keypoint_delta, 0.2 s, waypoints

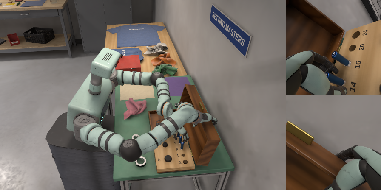R 292 803 820, 12 94 32, 98 -16 10, 81, tips 13 -11 103, 18 91 104, 3 90 105. L 183 941 837, 4 100 0, -86 4 51, 29, tips 13 -18 105, 18 -60 105, 3 -60 105. Base. Camera 1847, -1 60 80, 100 2 0

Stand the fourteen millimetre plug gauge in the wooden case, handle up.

R500500500i500501498 L499490500497501501504500497t500500500i500500500m500500500
